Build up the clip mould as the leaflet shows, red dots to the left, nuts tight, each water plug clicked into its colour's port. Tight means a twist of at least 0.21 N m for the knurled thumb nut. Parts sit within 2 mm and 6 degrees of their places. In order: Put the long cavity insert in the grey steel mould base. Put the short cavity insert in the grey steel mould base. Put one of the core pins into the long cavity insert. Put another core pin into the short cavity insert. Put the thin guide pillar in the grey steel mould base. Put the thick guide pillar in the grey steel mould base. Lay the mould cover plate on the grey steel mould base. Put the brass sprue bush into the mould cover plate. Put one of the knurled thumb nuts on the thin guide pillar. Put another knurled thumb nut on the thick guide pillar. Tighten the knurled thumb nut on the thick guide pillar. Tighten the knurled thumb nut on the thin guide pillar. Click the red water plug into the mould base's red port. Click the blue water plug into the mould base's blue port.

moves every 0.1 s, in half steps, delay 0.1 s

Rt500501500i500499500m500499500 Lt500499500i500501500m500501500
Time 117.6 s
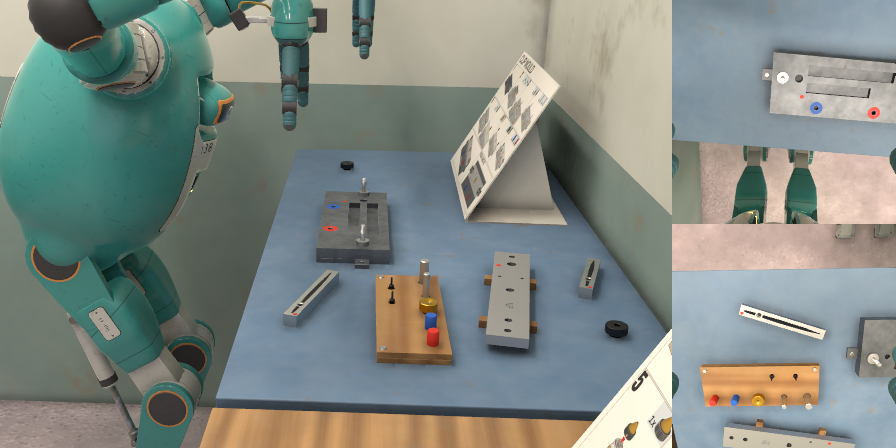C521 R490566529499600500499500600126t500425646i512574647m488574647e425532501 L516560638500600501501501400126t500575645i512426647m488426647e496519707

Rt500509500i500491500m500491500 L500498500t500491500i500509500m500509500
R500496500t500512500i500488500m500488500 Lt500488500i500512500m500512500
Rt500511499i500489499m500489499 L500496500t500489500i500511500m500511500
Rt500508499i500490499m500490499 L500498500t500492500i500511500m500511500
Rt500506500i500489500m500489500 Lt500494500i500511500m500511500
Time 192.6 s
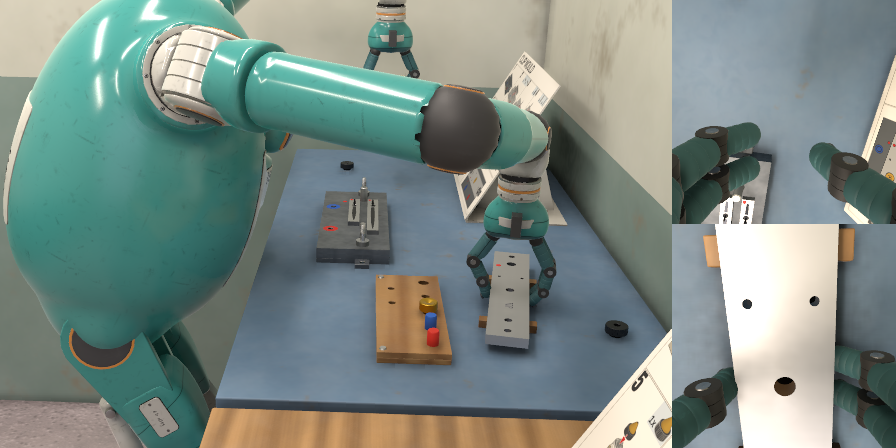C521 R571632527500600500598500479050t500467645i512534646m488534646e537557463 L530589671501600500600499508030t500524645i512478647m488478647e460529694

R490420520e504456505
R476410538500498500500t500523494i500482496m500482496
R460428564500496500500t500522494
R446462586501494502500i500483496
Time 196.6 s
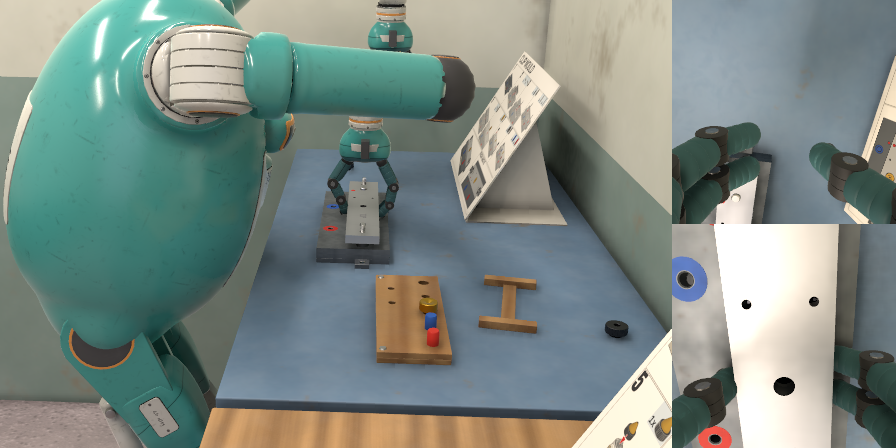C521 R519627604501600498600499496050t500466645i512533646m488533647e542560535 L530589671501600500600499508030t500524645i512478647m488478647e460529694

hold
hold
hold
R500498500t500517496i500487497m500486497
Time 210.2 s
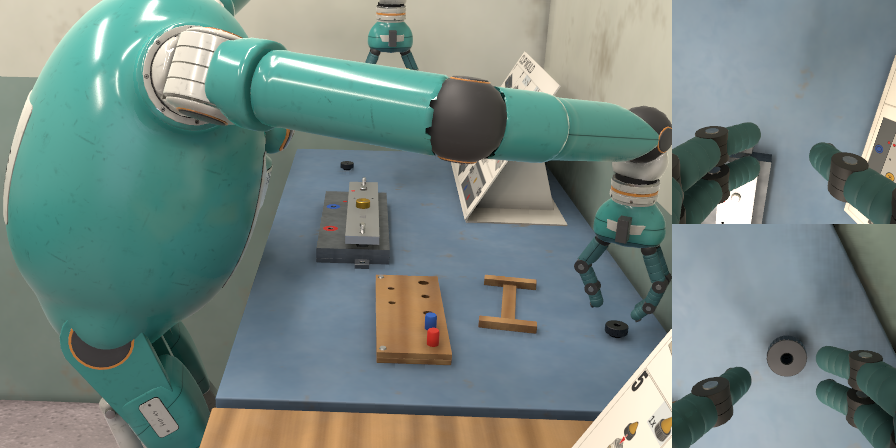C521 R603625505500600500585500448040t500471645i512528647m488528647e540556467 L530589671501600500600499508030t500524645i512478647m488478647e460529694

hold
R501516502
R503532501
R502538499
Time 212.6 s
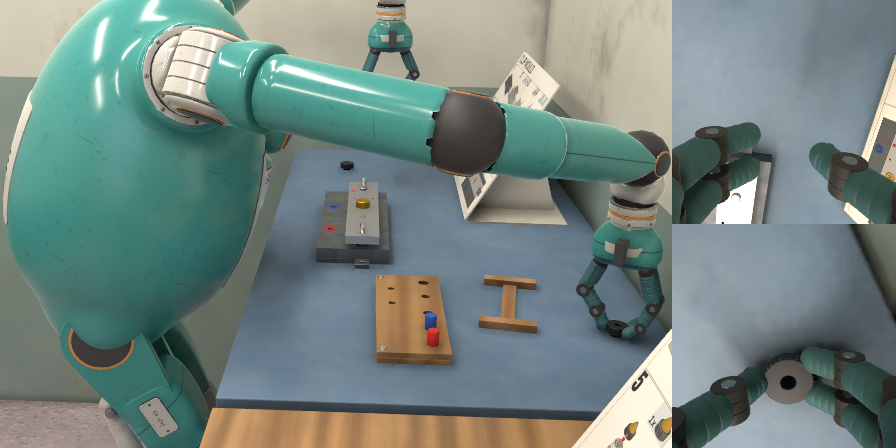C521 R604633505500600500585500448019t500482645i512518646m488519646e540560469 L530589671501600500600499508030t500524645i512478647m488478647e460529694

R497450504500498500500i500490497
R486420511500488500500t500512496
R469410524500474500500e490446480
R439426547500452500500
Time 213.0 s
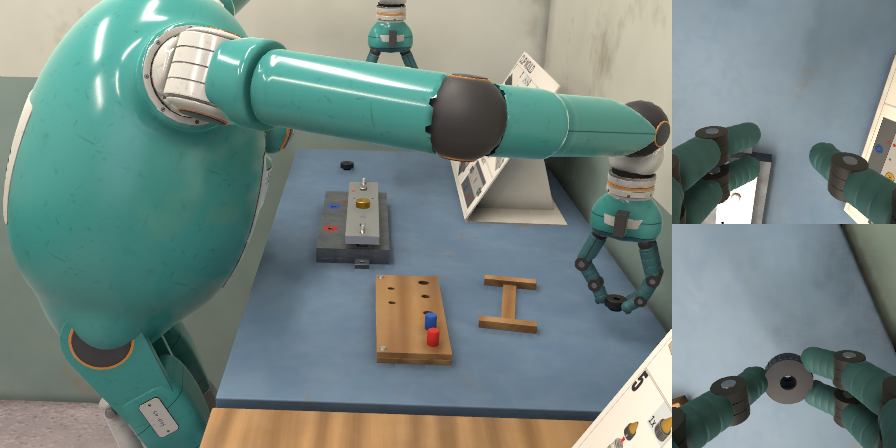C521 R601621507500600500588500453020t500482645i512518646m488519646e540555467 L530589671501600500600499508030t500524645i512478647m488478647e460529694

R410458568500432500500
R396484579501420502500t500511496i500491497m500492498
R395492582501416502500
R393498583501416502500t500510496m500493498
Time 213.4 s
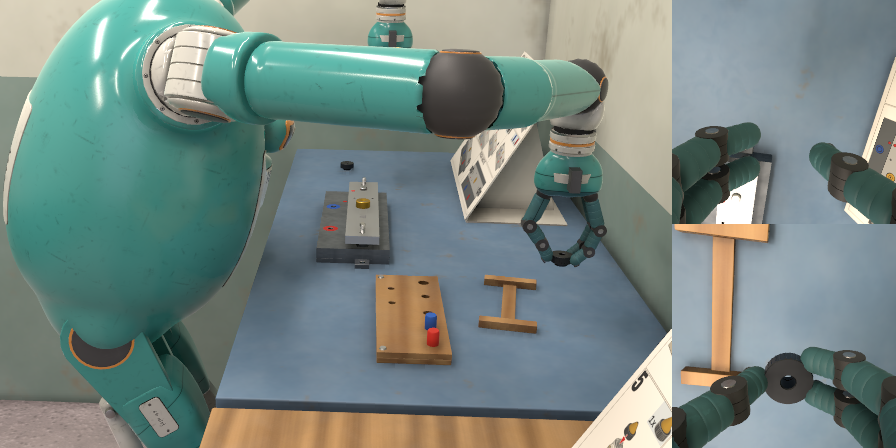C521 R582613521500600500600500502020t500482645i512518646m488519646e537548462 L530589671500600500600500508030t500524645i512478647m488478647e460529694

R391500583501416502500i500492497
R391500583501416502500
R392498581500416500500
R392498581501416502500e525502552
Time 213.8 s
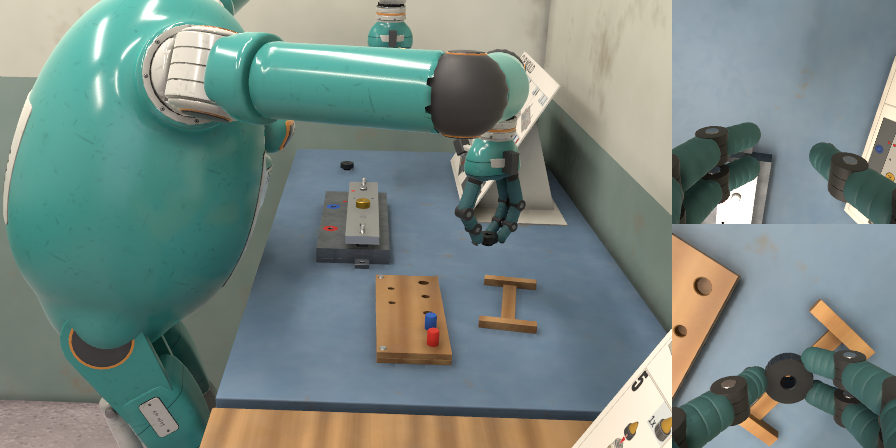C521 R559613539501600500580500560020t500482645i512519646m488519646e540549466 L530589671500600500600499508030t500524645i512478647m488478647e460529694

R392500581501416502500e527504565
R392500581503418501500e527508578
R392498581503418501500
R397500576501422502500
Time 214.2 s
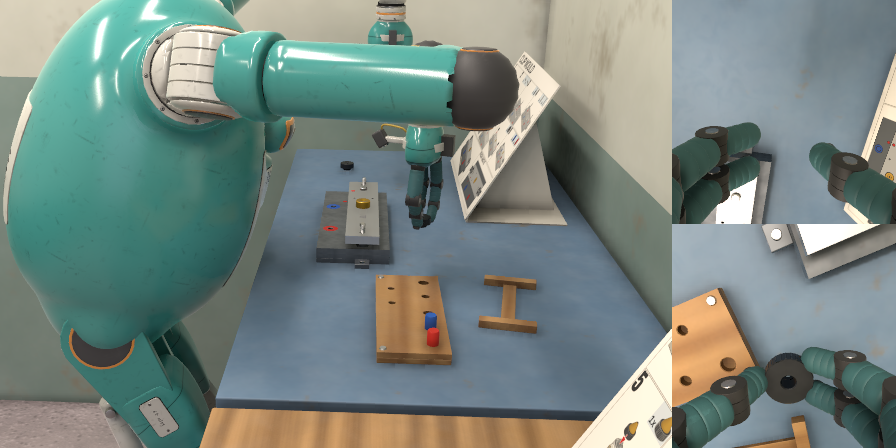C521 R537613556501600500530500595020t500482645i512519646m488519646e545550480 L530589671501600500600499508030t500524645i512478647m488478647e460529694

R407500569500428500500
R429506552500446500500
R454512533500466500500
R478510515501484502500
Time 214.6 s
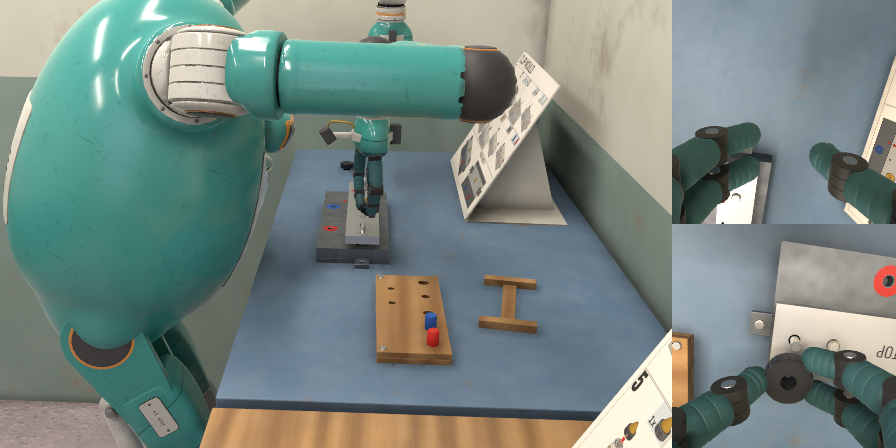C521 R519614569501600500483501599020t500482645i512519646m488519646e549552500 L530589671501600500600499508030t500524645i512478647m488478647e460529694

hold
R500500500
hold
hold
R501510497
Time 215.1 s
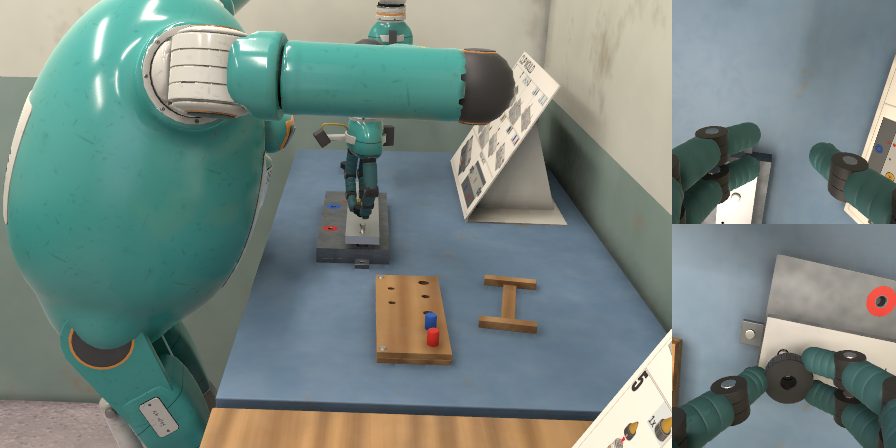C521 R518615570500600500479500598020t500482645i512519646m488519646e549553503 L530589671501600500600499508030t500524645i512478647m488478647e460529694

R503520496
R501520497
R500514500
R500514500
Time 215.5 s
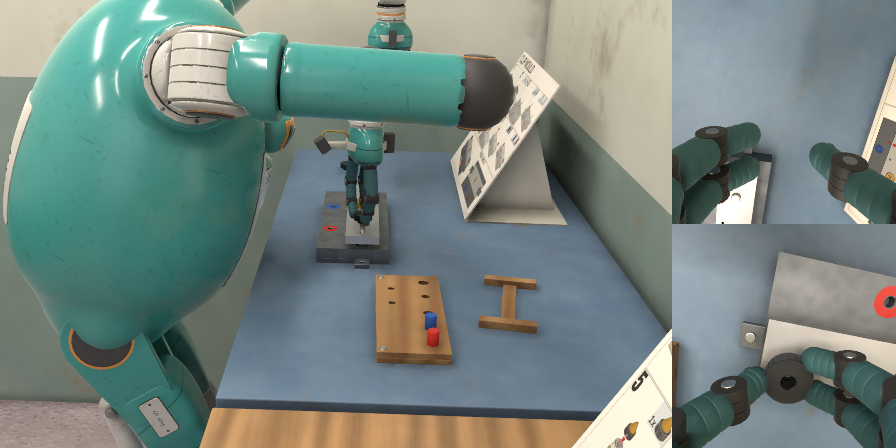C521 R518618570500600500479500598020t500482645i512519646m488519646e548555502 L530589671501600500600499508030t500524645i512478647m488478647e460529694

R500516500
R500512500
hold
hold
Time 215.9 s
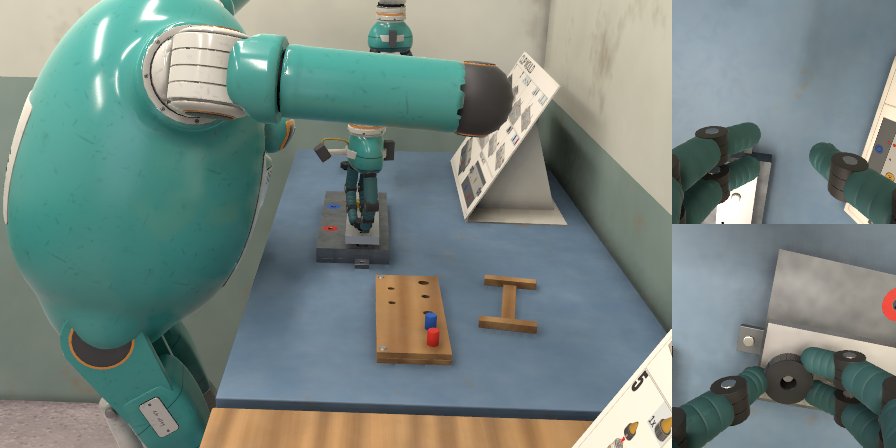C521 R518621569500600500479500598020t500482645i512518646m488519646e548557502 L530589671501600500600499508030t500524645i512478647m488478647e460529694

Rt500511496i500491497m500492497 L500502500t500505500i500494500m500494500
L500506500
hold
hold
hold
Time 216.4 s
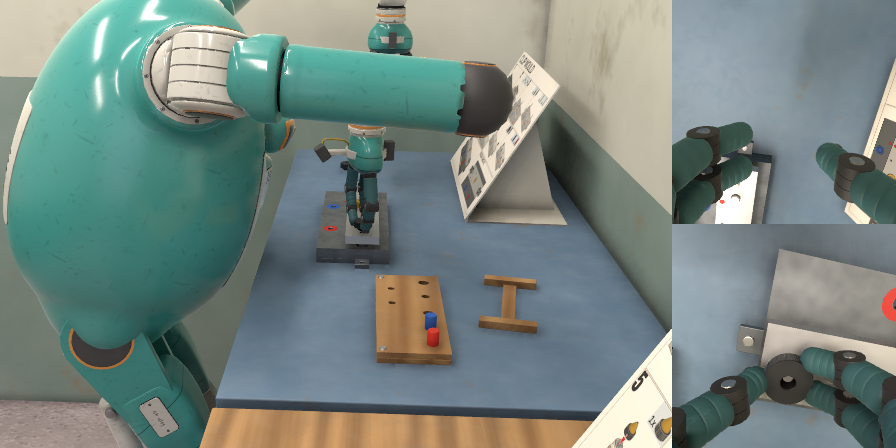C521 R518621569500600500479500598020t500482645i512518646m488519646e548557502 L530590671500600500600499508038t500528645i512473647m488473647e460529694

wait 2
L501502502
L502506504500498500500
L502510504498498501500
L501514506498496501500e503514505
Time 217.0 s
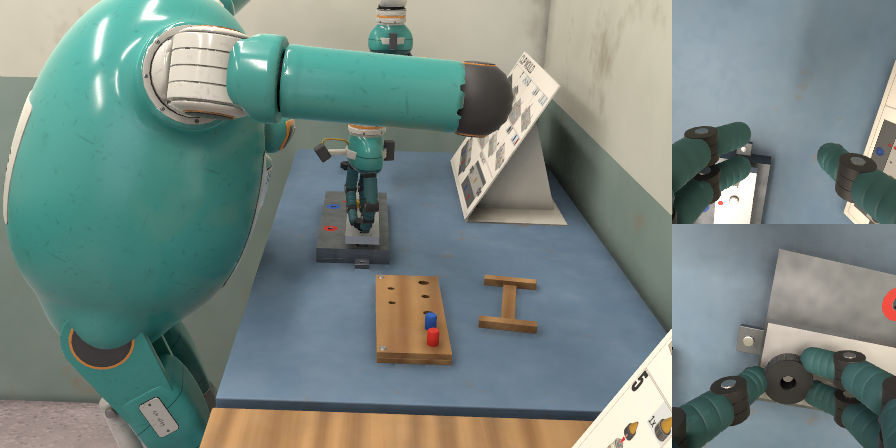C521 R518621569500600500479500598020t500482645i512518646m488519646e548557502 L530591671500600500600499509040t500529645i512472647m488472647e460530694

L501520511e499520507
L500524513498496501500e497522508
Re500496500 L500526513497494499500e495524507
L499530516497494499500e490528507
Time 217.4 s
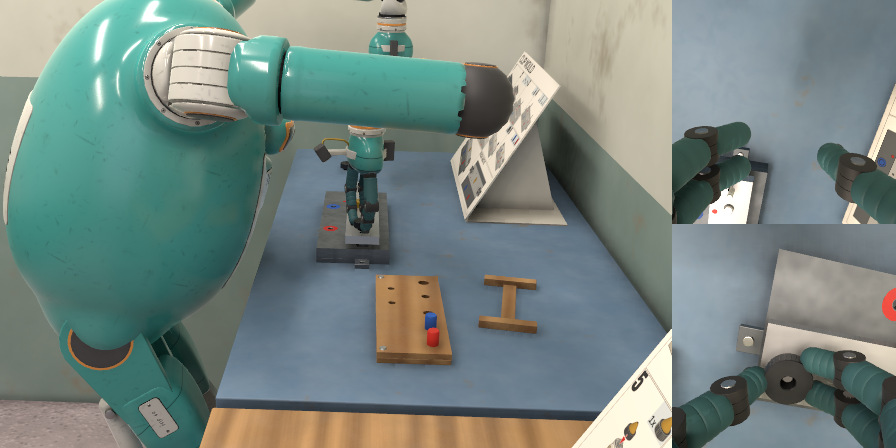C521 R518621569500600500479500598020t500482645i512518646m488519646e549557502 L530595673500600499599500511040t500529645i512472647m488472647e460533695

Rt500512495m500491497 L498532519497492499500e488528508
L493540523498492501500e488530508
L492540526498490501500e488536508
Rt500513495i500490497 L492536529497490499500e484534508
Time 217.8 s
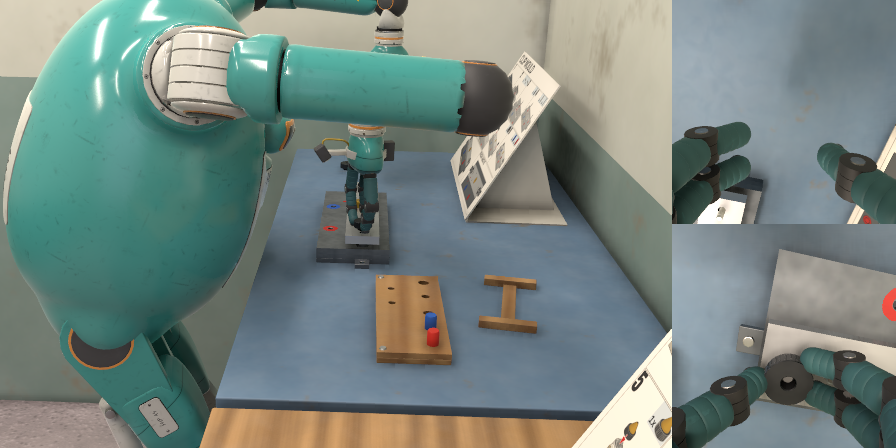C521 R518621569500600500479500598019t500482645i512518646m488519646e548557502 L530602677500600497599500517040t500529645i512472647m488472647e458539697

Rm500490497 L486540531497488499500e479534508
L483542535499488498500e475534508
L482538536500486500500e472532507
L478538537500486500500e476526505
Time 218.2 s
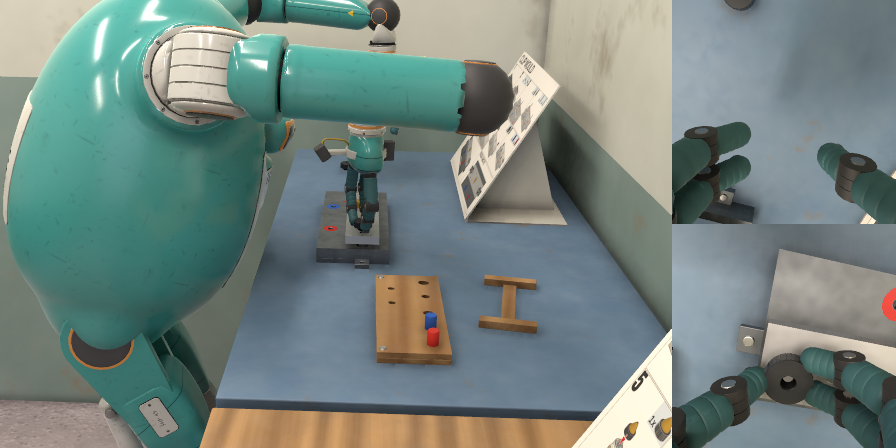C521 R518621569500600500479500598019t500482645i512518646m488519646e548557502 L527610684501600496597500525040t500529645i512472647m488472647e454547698

L474538539500486500500e471524505
L473534540501486502500e469524504
L470532539501486502500e470524503
L470528539503488501500e472518502
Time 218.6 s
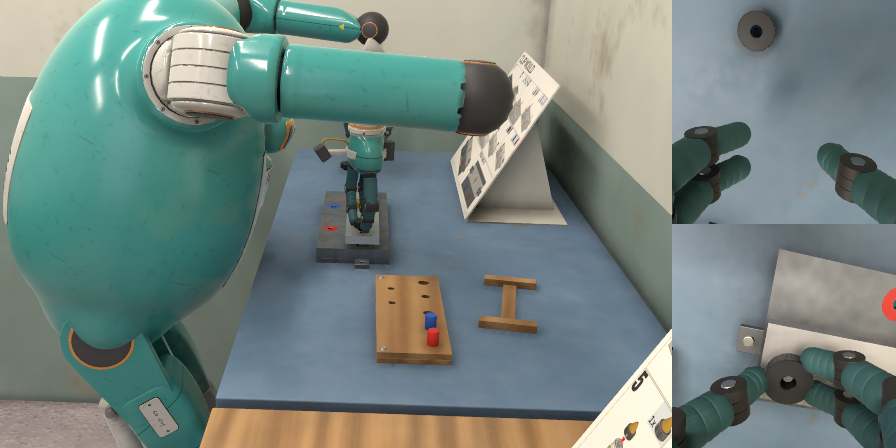C521 R518621569500600500479500598019t500482645i512518646m488519646e548557502 L522617691501600496594501534040t500529645i512472647m488472647e448552699

L468528535503488501500e472516502
L472520534503488501500e474512501
L473518531503490501500e476512501
Rm500491497 L477514527503492501500e478508500
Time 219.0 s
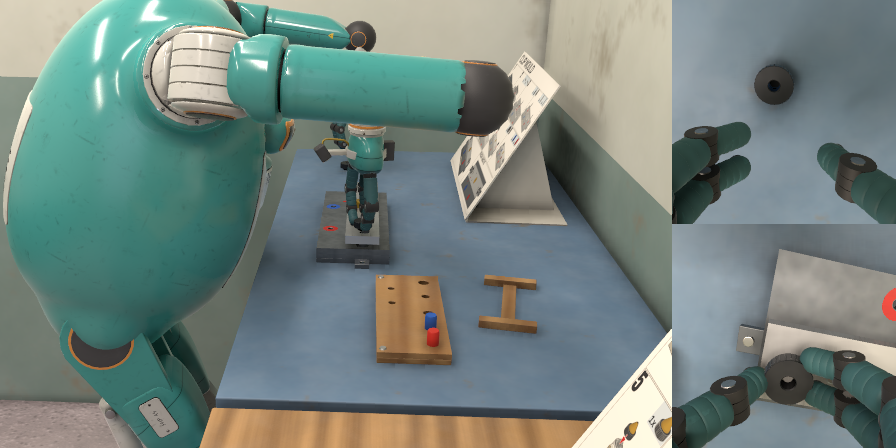C521 R518621569500600500479500598019t500482645i512518646m488519646e549557502 L516623699500600498591501542040t500529645i512472647m488472647e442556700

L479514521503494501500e482506500
L485508519503494501500e487504500
L488506512e491504500
L495502507
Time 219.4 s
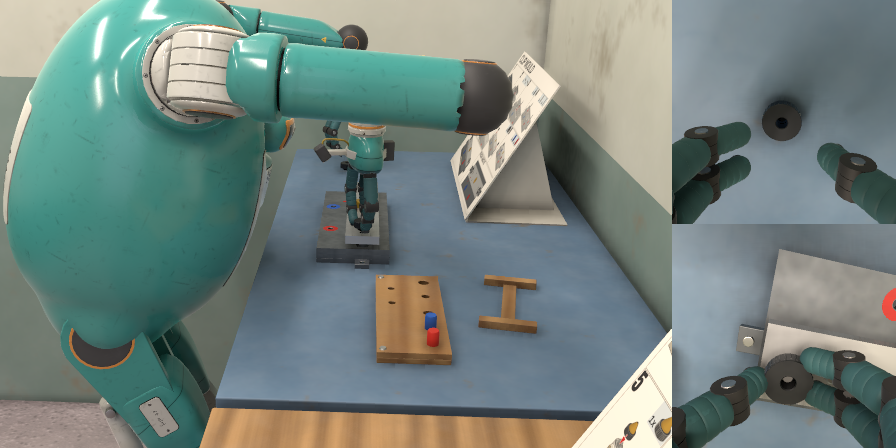C521 R518621569500600500479500598019t500482645i512518646m488519646e548557502 L512625704500600500588500547040t500529645i512472647m488472647e438557700

hold
L500500500500498500500
hold
hold
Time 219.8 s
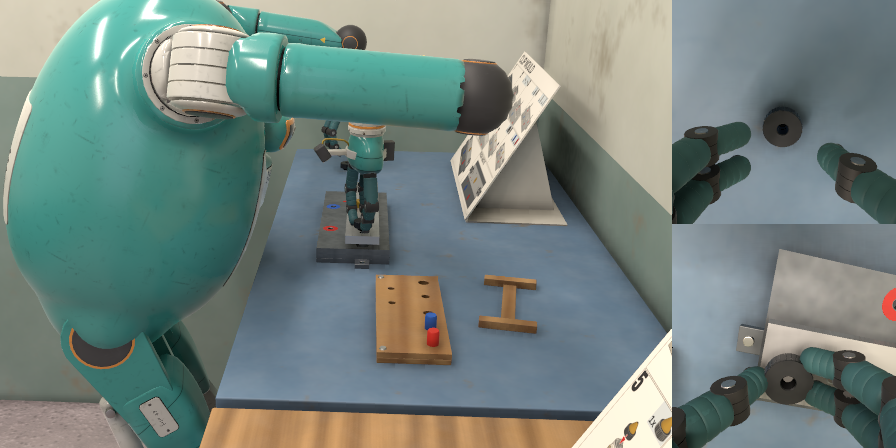C521 R518621569500600500479500598019t500482645i512518646m488519646e548556502 L511626705500600500588500548040t500529645i512472647m488472647e437558700

L497518504502502499500
L496534506
L495542504
L498536501501500502500
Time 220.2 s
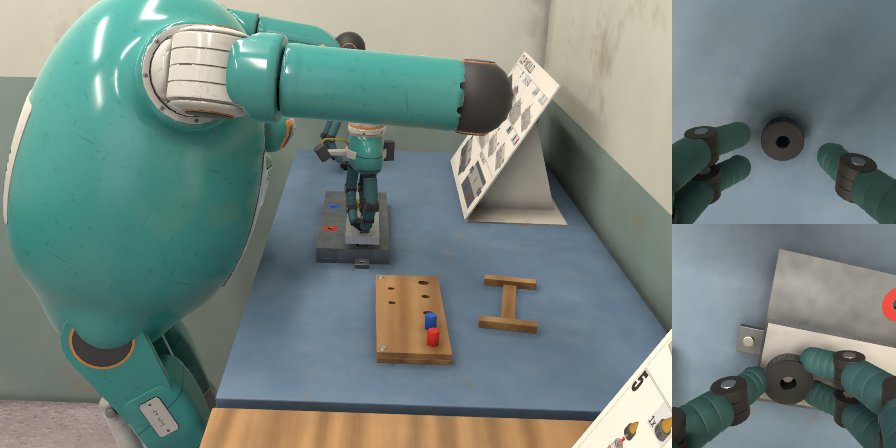C521 R518621569500600500479500598019t500482645i512518646m488519646e548556502 L511630705500600500588499547040t500529645i512472647m488472647e437559700

L498522501
L500508500500500500500
hold
Lt500496500i500505500m500505500
Lt500489500i500511500m500511500
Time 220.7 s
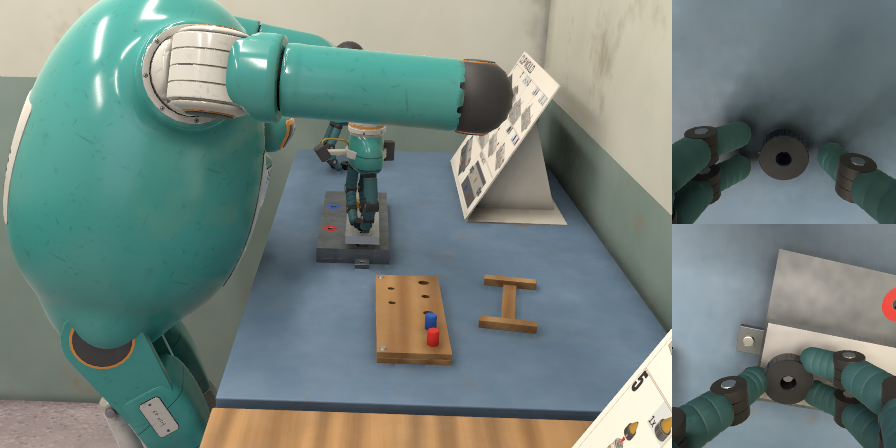C521 R518621569500600500479500598019t500482645i512518646m488519646e548556502 L510634705500600501588500547040t500529645i512472647m488472647e438562699

Lt500492498i500506498m500506498
Lt500498500i500503500m500503500
Lt500496499i500503499m500504499
Lt500485495i500512497m500512497
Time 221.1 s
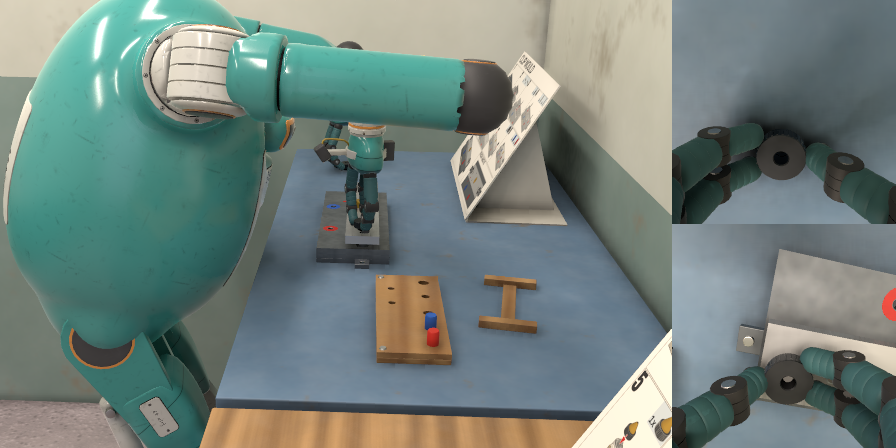C521 R518621569500600500479500598019t500482645i512518646m488519646e548556502 L510634705500600501588500547025t500521645i512479646m488479646e438562699

Lt500475489i500520493m500520493
Lt500474487i500520492m500523491
Lt500477489i500518493m500522491
Lt500479490i500516494m500520492
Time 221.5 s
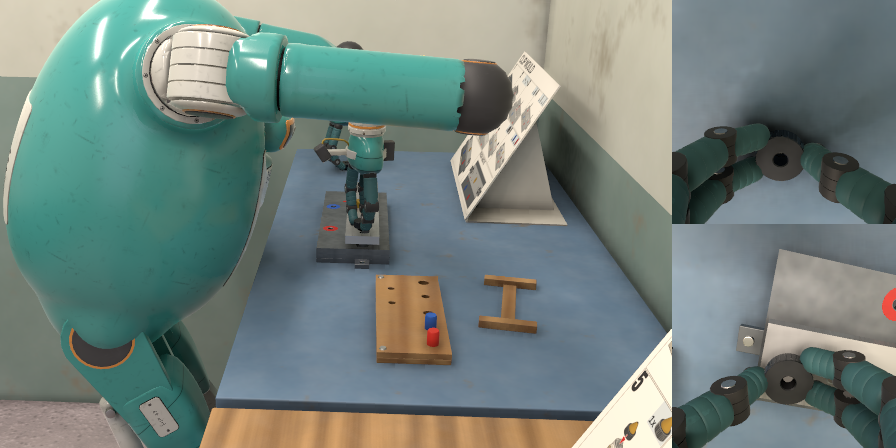C521 R518621569500600500479500598019t500482645i512518646m488519646e548556502 L510634705500600501588500547019t500518644i512483645m488481646e437562699

Lt500481492i500514495m500519493
Lt500482492i500513495m500518493
Lt500482493m500517494
Lt500483493
Li500512495m500516494
L500494500t500484494i500511496m500516495
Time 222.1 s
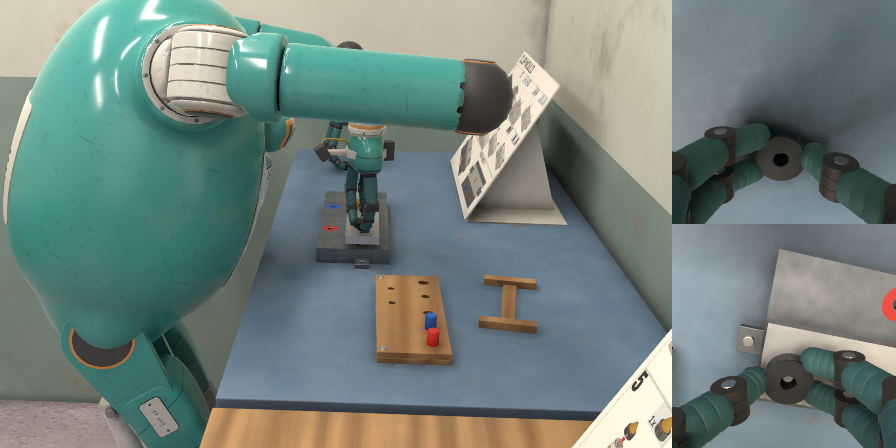C521 R518621569500600500479500598019t500482645i512518646m488519646e548556502 L510634705500600501588500547019t500518644i512483646m488481646e437562699

L500474500m500515495
L501448497500498500500
L505420478500486500500t500484494
L508408452500470500500
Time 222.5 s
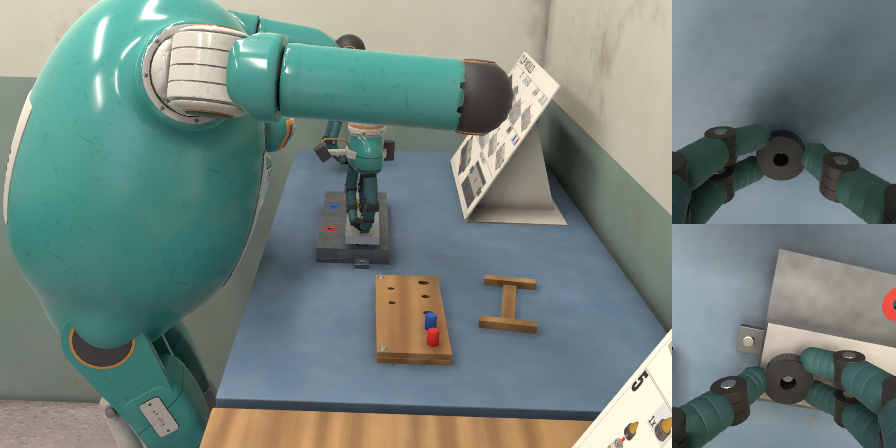C521 R518621569500600500479500598019t500482645i512518646m488519646e548556502 L511629705500600501588500548019t500519645i512484645m488481646e437559700

L514430413500448500500t500485494i500510497m500514495
L518464380498430501500
L522490365497422499500t500486494i500509497
L522498367497420499500t500486495
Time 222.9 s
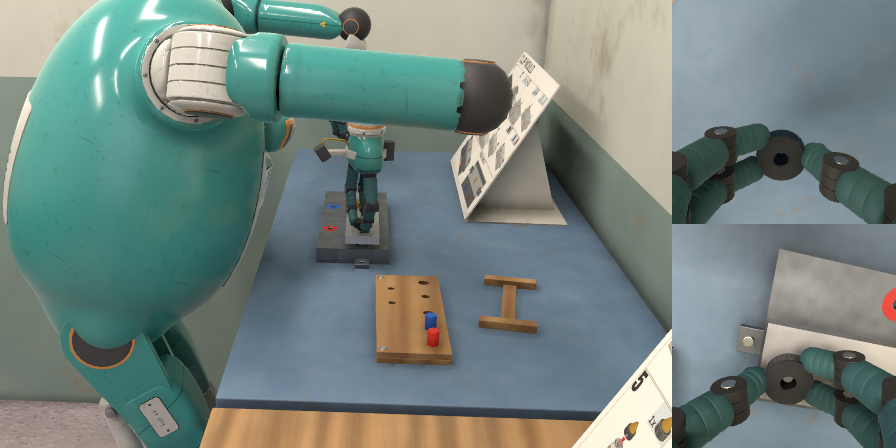C521 R518621569500600500479500598019t500482645i512518646m488519646e548556502 L513615688500600501566499575019t500519645i512483646m488481646e440554700

L521502368498420501500m500513496
L520502366498420501500
L520502371498422501500e590554474
L519500378498426501500t500487495e592538469
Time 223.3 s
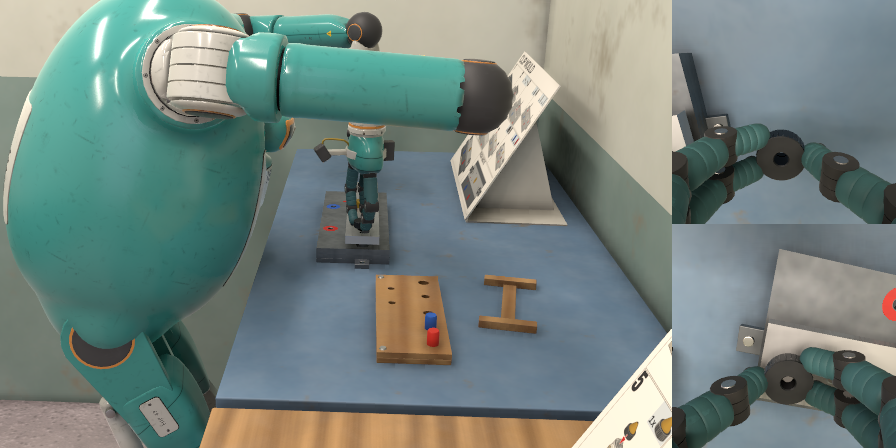C521 R518621569500600500479500598019t500482645i512518646m488519646e548556502 L517615660500600501514499599019t500519645i512483646m488481646e454566697

L515500402498440501500i500508497e577520472
L510498429499456498500t500488495e556502478
L504500462500476500500m500512496e530496488
L502500486498490501500e510496497
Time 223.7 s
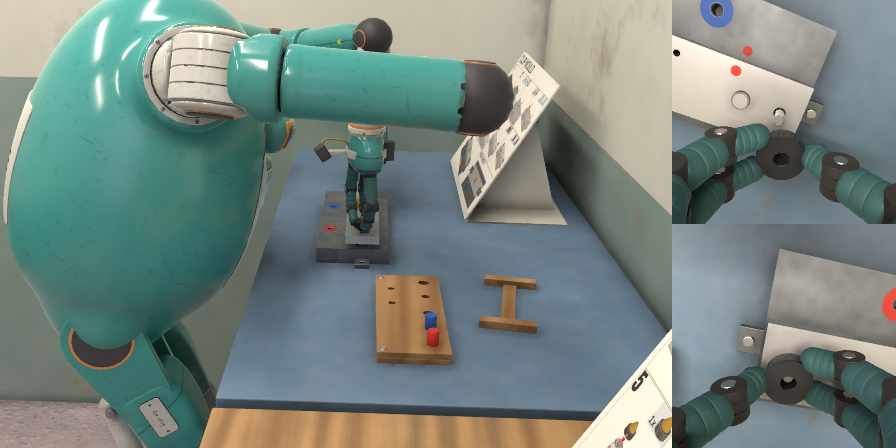C521 R518621569500600500479500598019t500482645i512518646m488519646e548557502 L520615639500600501470499595020t500519645i512483646m488481647e471571692

hold
hold
hold
hold
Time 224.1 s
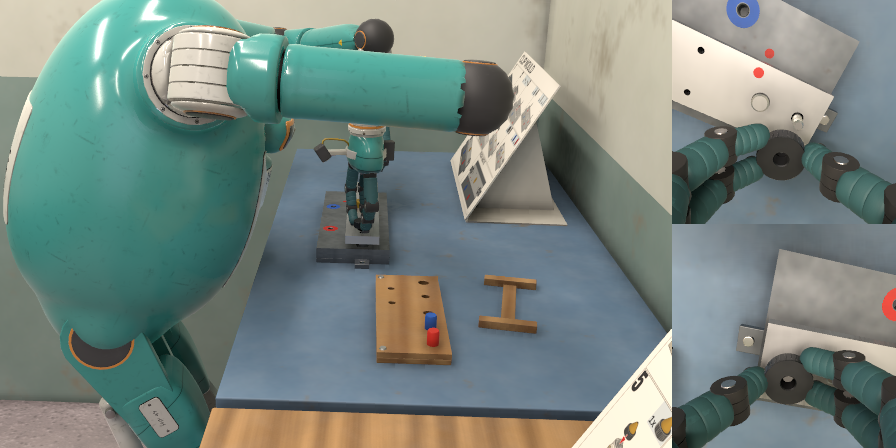C521 R518621569500600500479500598019t500482645i512518646m488519646e548557502 L521615637500600501466499594020t500519645i512483646m488481647e472570691

L490508507
L479518512
L481520511
L492518506
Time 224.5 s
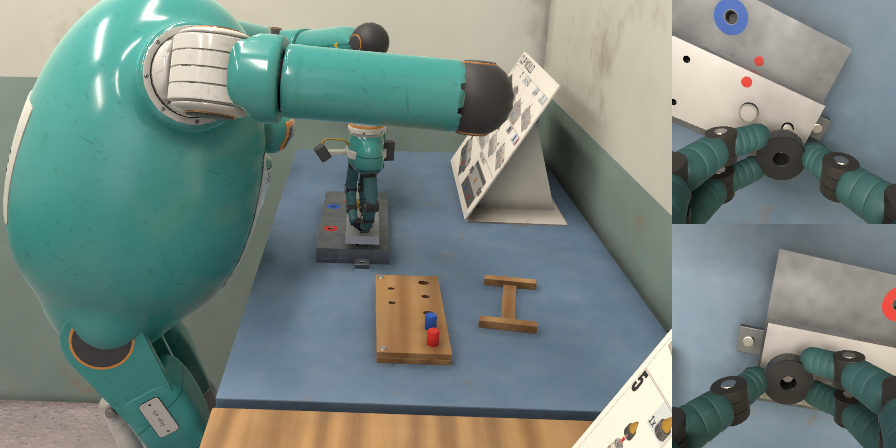C521 R518621569500600500479500598019t500482645i512518646m488519646e548557502 L518618638499600500466499594020t500519645i512483646m488481647e470570692

L497518504
L498520501
L500512500502500499500
L500504500
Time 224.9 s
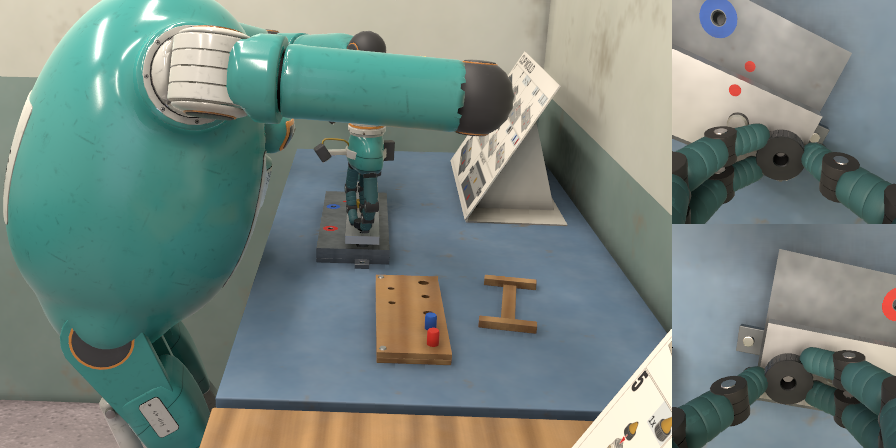C521 R518621569500600500479500598019t500482645i512518646m488519646e548557502 L517621639500600500466500594020t500519645i512483646m488481647e468572693

hold
Lt500487495i500509497m500513495
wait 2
R498500501500548500500 L501500502500550500500
R499498503500596500500 L501498502500598500500
R499498503500618500500 L503498501500618500500
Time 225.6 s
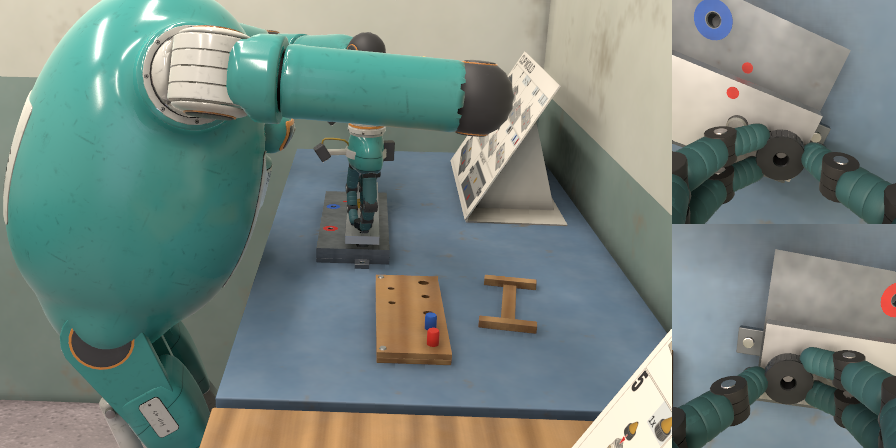C521 R518621569500600500492500600019t500482645i512518646m488519646e548557502 L517621639500600501479499598020t500519645i512483646m488481646e468572693

R501498502499620503500 L502498499500620500500
R501498502499620503500 L502498499500620500500
R501500502498620501500m500492498 L502500499500620500500
R501500502498620501500e498508501 L501500497502620499500
